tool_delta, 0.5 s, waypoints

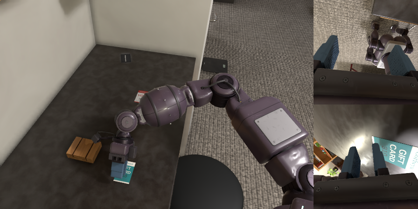R -104 730 459, -12 77 -63, 16 64 75, 26. L -17 666 -168, 0 100 0, 21 0 98, 94. Camera 770, 2 68 74, 100 -3 0

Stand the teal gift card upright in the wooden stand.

R498506501500500500500 L500500500
